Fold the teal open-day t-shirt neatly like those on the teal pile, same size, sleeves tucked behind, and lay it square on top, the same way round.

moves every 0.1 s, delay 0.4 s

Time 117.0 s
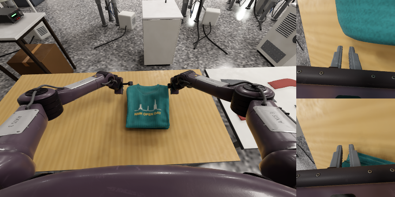C555 R547673392500585553500553415014e583578297 L453673391500585553500553415014e419580295 E500554

R495499498 L506499498
R495499499 L506499499
R496499499 L506499499
R497499498 L505499498
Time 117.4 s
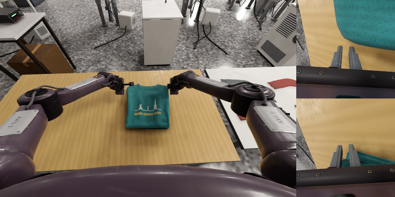C555 R546673391500585553500553415014e584578297 L455673391500584554501554416014e418580294 E500554

R497499498 L505499498
R496499498 L506499498
R497499499 L506499499
R497499499 L506499499
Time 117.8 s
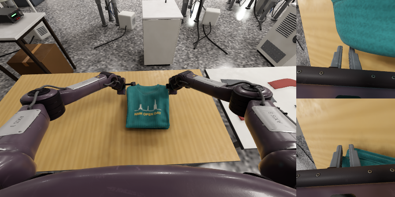C555 R543673391500585553500553415014e582578298 L458673391500585553501553415014e420581295 E500554

R497499499 L506499499
R497499498 L505499498
R498499498 L505499498
R498499498 L505499498
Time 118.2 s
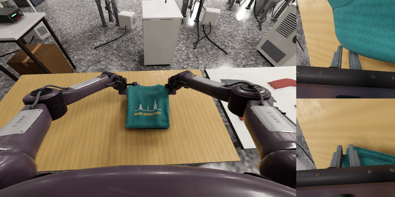C555 R542673391500585553500553415014e582578298 L460673391500585553501553415014e421581295 E500554

L505499499
R499498499 L506499499
L505499498
L503499498
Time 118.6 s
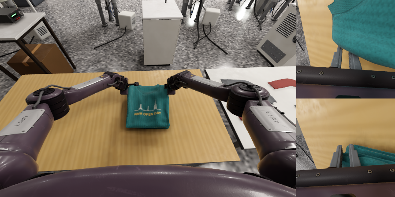C555 R541673391500585553500553415014e581579298 L463673390500585553501553415014e423581296 E500554

hold
L502499498
hold
hold
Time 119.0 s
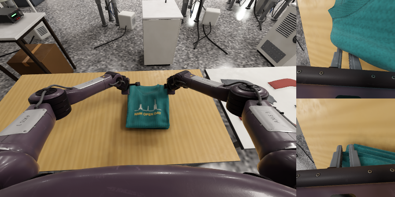C555 R540673391500585553500553415014e580579298 L465673391499584553501554416014e424582296 E500554

hold
hold
hold
R501499498
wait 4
R502499499 L498499498
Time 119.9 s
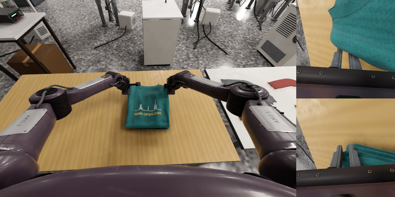C555 R540673391500585553500553415014e581579298 L465673391499584554501554416014e425582296 E500554

R505499499 L495499498
R508499498 L491498499
R508498498 L489497499
R510497498 L487496499
R512495498 L484496499
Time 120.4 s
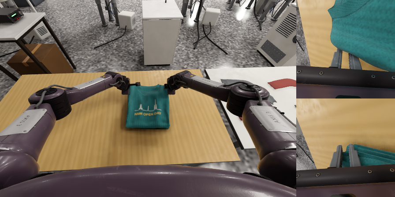C555 R541673391500585553500553415014e581579298 L465673390500585553500553415014e424582296 E500554

R513493499 L483493499
R513490499 L484490498
R513488499 L485488498
R511487499 L487487498
